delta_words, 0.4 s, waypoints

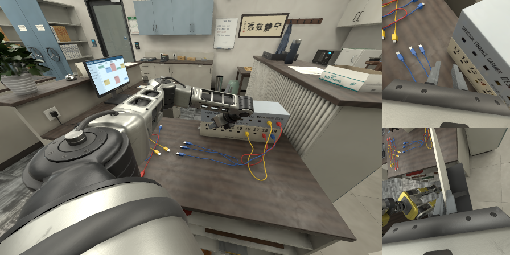R 522 171 -117, -30 82 50, 94 35 0, 4. L 115 359 530, -35 76 55, 83 -1 55, 28. Base. Head 55 35. Camera 500, 0 57 82, 100 0 0

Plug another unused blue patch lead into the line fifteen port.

R up 2 tipaway 0 close 4 L left 86 down 34 near 12 tipaway 2 ccw 25 tipleft 3 B500500500
